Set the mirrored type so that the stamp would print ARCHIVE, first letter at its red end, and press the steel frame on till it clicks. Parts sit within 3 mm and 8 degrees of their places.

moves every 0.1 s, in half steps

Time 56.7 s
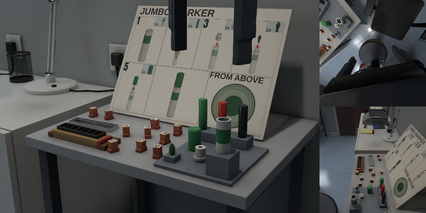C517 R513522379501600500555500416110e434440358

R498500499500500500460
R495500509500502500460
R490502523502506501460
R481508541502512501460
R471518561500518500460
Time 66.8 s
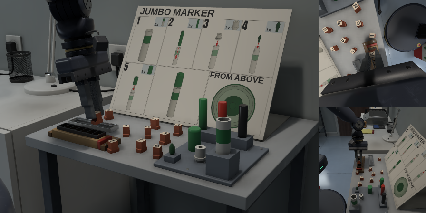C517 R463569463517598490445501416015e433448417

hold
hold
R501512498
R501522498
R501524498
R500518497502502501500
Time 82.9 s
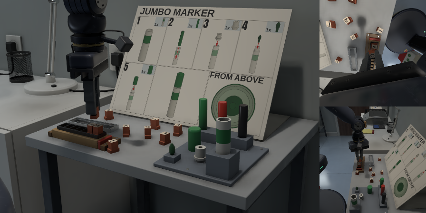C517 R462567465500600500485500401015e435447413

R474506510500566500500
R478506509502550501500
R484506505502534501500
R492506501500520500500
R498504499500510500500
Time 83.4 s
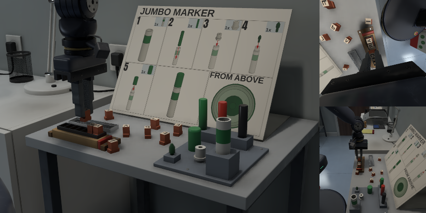C517 R456569468500600500446500416015e434448415

hold
R501500498
hold
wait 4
R501508498
R500520497
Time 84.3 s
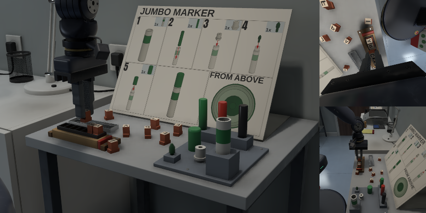C517 R457569468499600501445500417015e434448416

R500522497
R498518499
R500514497
R500512497
R501510498
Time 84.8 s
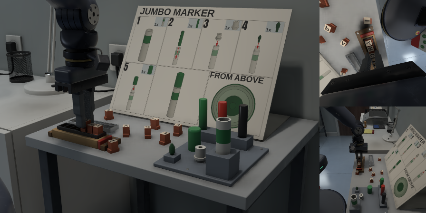C517 R456575468499600500445500417015e436450419

R501510498
R500508497
hold
hold
R500500497500500500515
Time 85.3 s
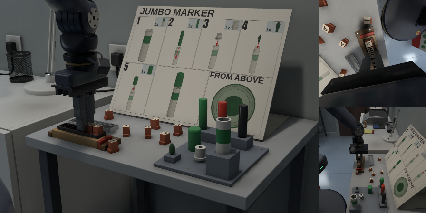C517 R457576468500600501445500417015e436451420

hold
hold
hold
hold
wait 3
R500484500
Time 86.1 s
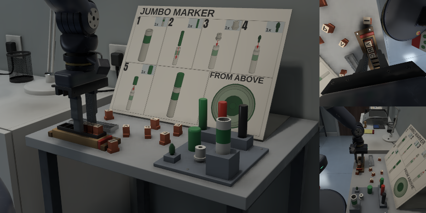C517 R456577468500600501445500417030e436451420

R500472503
R505472519500506500500
R510480543500512500500
R513490565500522500500
R516496581500530500500
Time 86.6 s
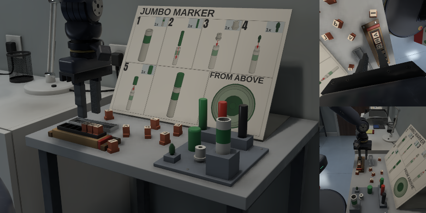C517 R458571474500600501439500420030e436452422

R519500590500534500500
R520500591500536500500
R518502587500536500500
R516506578501532498500
R510510559501524498500
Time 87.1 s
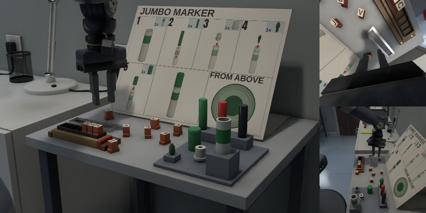C517 R463572500500600500416500446030e439464436

R508514542503518500500
R505514519503510500500
R502512504500504500500
hold
hold
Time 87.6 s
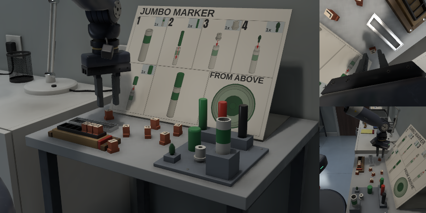C517 R464575506500600500411500454030e441469441

hold
hold
hold
R500508497
R500516497
R500522497
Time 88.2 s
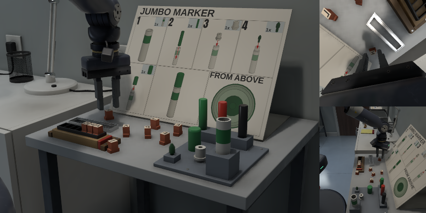C517 R464578506500600500411500454030e441470441

R498520499
R500518497
R501512498
hold
hold
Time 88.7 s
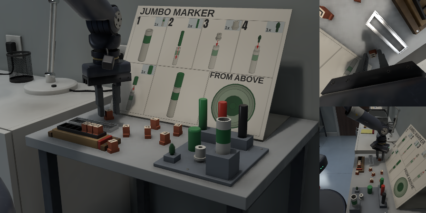C517 R464581506500600500411500454030e441472443

R500498497501500498478
hold
hold
hold
hold
hold
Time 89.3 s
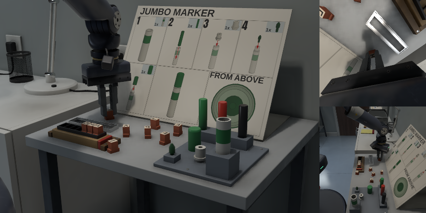C517 R464581506500600500411501454015e441471443

R498486499
R500472497
R498456493502494501500
R495446484502486501500
R487448455500478500500
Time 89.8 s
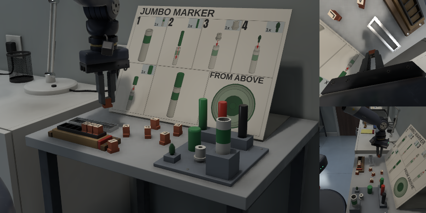C517 R463572504500600501415501448015e440466439

R478462427500472500500
R471476407499466502500
R470488401499464502500
R472494405500464500500
R475498415498468499500
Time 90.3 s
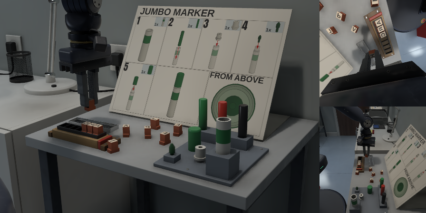C517 R456568480500600501436501424015e435452423

R480502431497476500500
R485504448499484502500
R492506468500490500500
R497506485
R498504493
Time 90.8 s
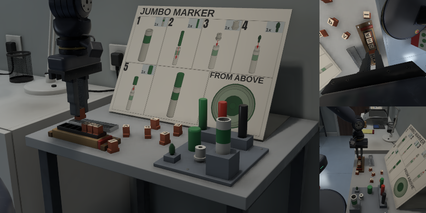C517 R453569470500600501445501417015e433448416

hold
hold
hold
R501500498
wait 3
R501508498
R501518498
R500522497
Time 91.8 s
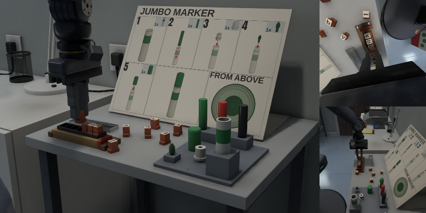C517 R453571470500600500444500417015e433449418

R500518497
R501514498
R501512498
R501510498
R500512497
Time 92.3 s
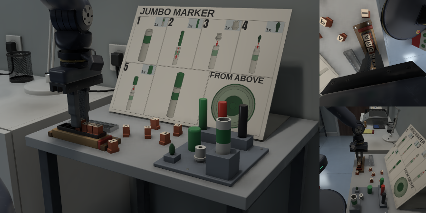C517 R453575470500600500444500417015e434451421

hold
hold
hold
R501500498500500500515
hold
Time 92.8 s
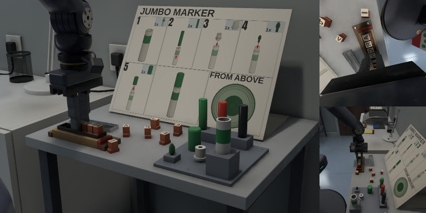C517 R453577470500600500444500417017e435451421

hold
R498498499
hold
hold
hold
R501484498
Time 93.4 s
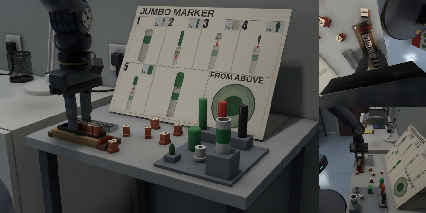C517 R453577470500600500444500417030e434451421

R504470495
R515468484502504504500
R532474472505510506500
R549480457508518509500
R559486447510526513500
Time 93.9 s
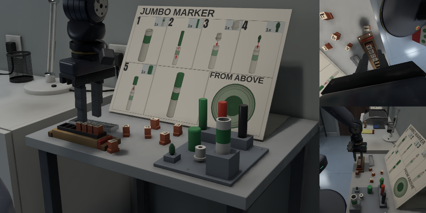C517 R461570463495600505436501423030e436447413

R560494448512528514500
R555504452511526511500
R538518466508522509500
R521530483505516506500
R508528493505508504500
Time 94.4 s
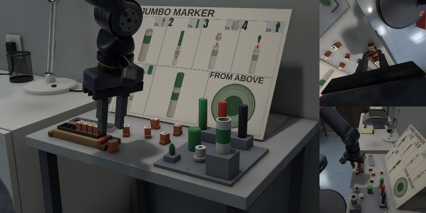C517 R472573454488598515423500436030e445448408

R502518497
hold
hold
hold
R498498499500502500500
hold
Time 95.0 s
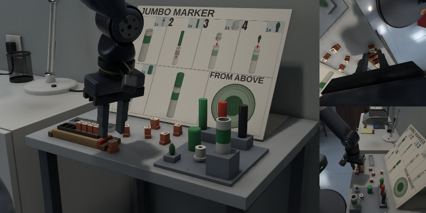C517 R472575454487598516422500438030e447449409

hold
hold
R500508500
R500518500
R500522497
R500522497
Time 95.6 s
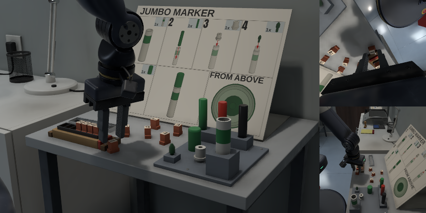C517 R472578454487598516422500438030e449450411

R500516497
R498510499
R498506499
hold
hold
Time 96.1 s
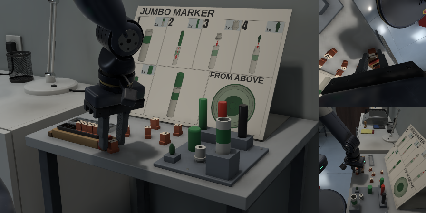C517 R472581454487598516421500438030e450452412

R501498498500500500478
hold
hold
hold
hold
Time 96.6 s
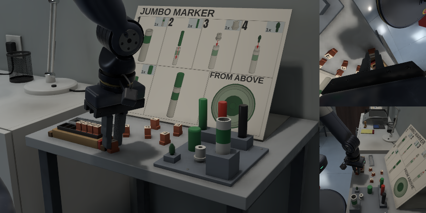C517 R472581454487598516421500438015e450452412

hold
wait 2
R498488499
R498474499
R496454502500496500500
R487442507500490500500
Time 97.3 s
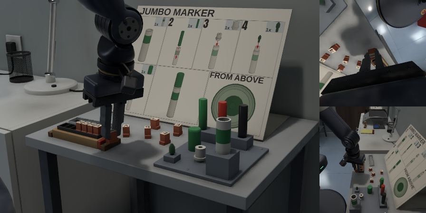C517 R471574455487598516423500436015e447449409

R461446528500480500500
R437462550500474500500
R425480561500470500500
R428492558502472501500
R442500546502478501500
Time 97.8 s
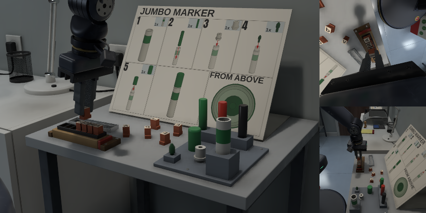C517 R455567468484598512440500420015e437447411

R456504534502484501500
R474506520
R485508509500496500500
hold
hold
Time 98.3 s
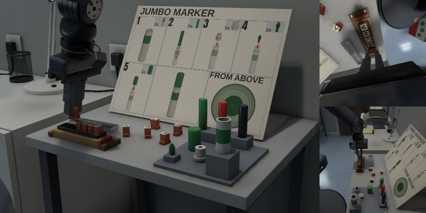C517 R449569472484598511445500416015e435448415

hold
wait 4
R501510498
R501520498
R501522498
R498518499
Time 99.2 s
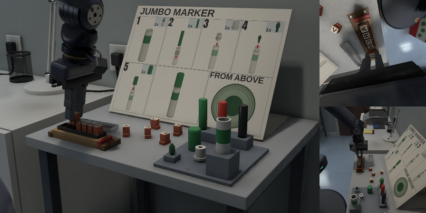C517 R449572472484598511445500416015e436450417

R498514499
R500512497
R500510497
R501510498
R501506498
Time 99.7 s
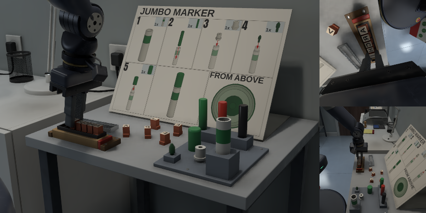C517 R449576473484598511445500417015e437451420

hold
hold
R500500497500500500515
hold
hold
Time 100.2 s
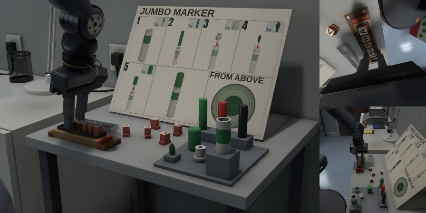C517 R449576472483598511445500417029e438451420

hold
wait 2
R501484498
R503470500
R517462501500492497500
R534464501496480495500
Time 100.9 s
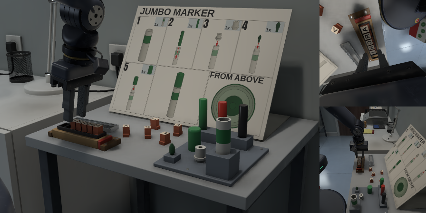C517 R451571473484598511447501415030e437449417

R562480505495466491500
R587498509494454485500
R594510509495450484500
R587516509496452482500
R569522505498460486500
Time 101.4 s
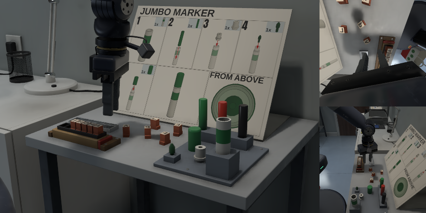C517 R470570475493600502480501402030e444454421

R548524504500472490500
R524520501500484493500
R507514500
R500506500
hold
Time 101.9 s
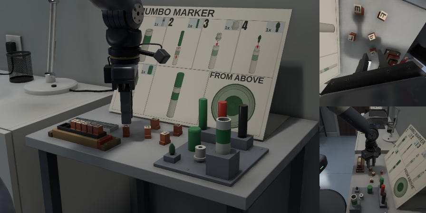C517 R478575476500600501498501400030e447458425

R498500496500500500500
R500498497
hold
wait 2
R500508497
R500516497
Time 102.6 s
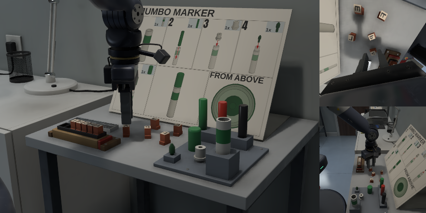C517 R478576476500600501498501400030e447458425

R500522497
R498520499
R498516499
R500512497
hold
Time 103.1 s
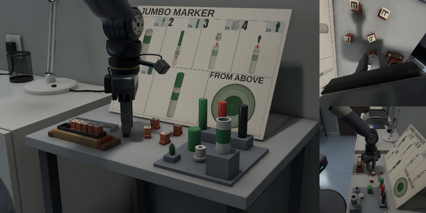C517 R478581476500600500498500400030e449460427

hold
R500498497500500500478
hold
hold
hold
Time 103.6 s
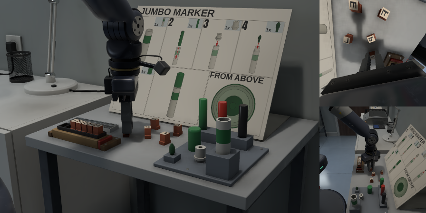C517 R478582476500600500498500400015e449460427

hold
hold
R500486500
R500476500500498500500
R500472497500488500500
R500472497500474500500
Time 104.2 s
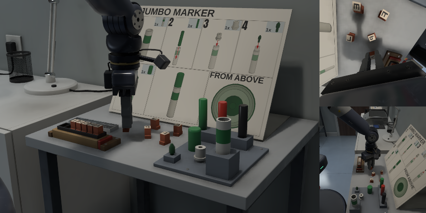C517 R478578476500600500502500400015e448459426

R498466499500456500500
R494462498500440500500
R487460497502430501500
R480464497502422501500
R471472498500420500500
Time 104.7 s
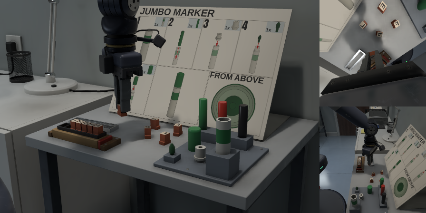C517 R476568476500600501555501416015e444454421

R462480496500418500500
R458490495500420500500
R455494496502418501500
R457498497502418501500
R457500497500418500500
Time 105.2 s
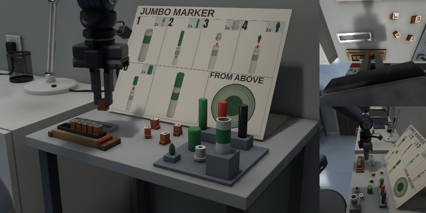C517 R465566475500600501598501479015e438450419

R457502497500418500500
R456502494500420500500
R455504496502420501500
R457504497502420501500
R462504496500426500500
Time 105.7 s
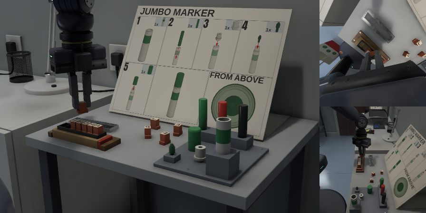C517 R453567475500600501585500552015e432449418

R465506496500434500500
R472508496500448500500
R481506498502464501500
R491506498502480501500
R497504498500492500500
